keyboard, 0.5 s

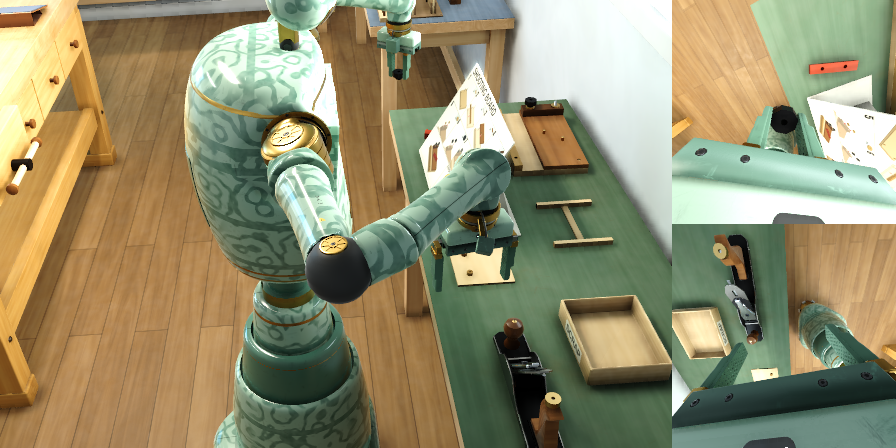R 192 859 997, -1 100 0, -98 -1 -22, 110. L 133 942 1969, 0 100 -1, 85 -1 -52, 32. Base. Camera 1157, -3 59 80, 100 4 0

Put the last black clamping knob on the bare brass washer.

L> x32 B 40 126 -13.0
